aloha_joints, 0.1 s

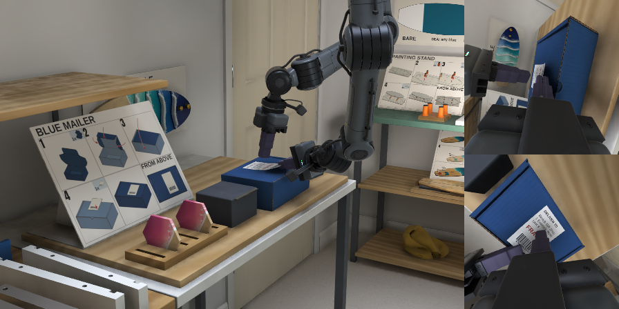R joints -10 2 -47 85 34 -65 -32, 285 -14 139, 18 1 -98, 72 -68 13, 0. L joints -8 18 -76 59 38 25 -55, 223 8 118, 71 -64 -31, -33 9 -94, 0. Torso joints 756. Base. Camera -61 1681 589, 24 -94 -25, -97 -25 -1
[-0.142, 0.321, -1.328, 1.038, 0.668, 0.441, -0.954, 0.00, -0.182, 0.040, -0.827, 1.486, 0.585, -1.137, -0.559, 0.00, 0.756, 0.000, 0.000, 0.000]

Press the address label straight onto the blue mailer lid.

[-0.142, 0.323, -1.328, 1.040, 0.668, 0.440, -0.955, 0.00, -0.184, 0.017, -0.796, 1.426, 0.543, -1.088, -0.545, 0.00, 0.756, 0.000, 0.000, 0.000]
